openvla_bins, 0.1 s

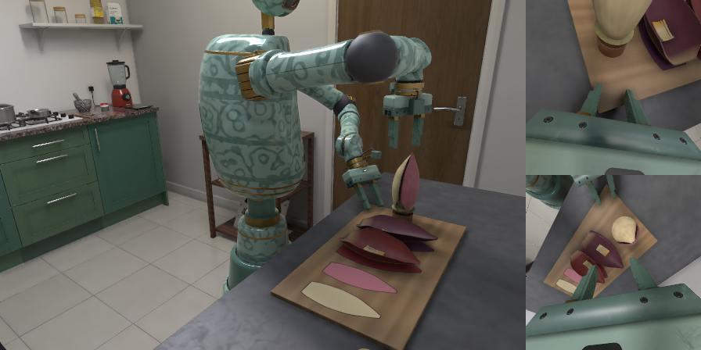R 369 -86 952, 5 95 30, 96 -13 26, 57. L 346 92 1150, 29 91 -31, -91 17 -38, 40. Base. Camera 512, -4 -94 -34

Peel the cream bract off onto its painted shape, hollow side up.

129 126 133 131 113 124 132 128 128 128 128 128 128 92 128 128 128
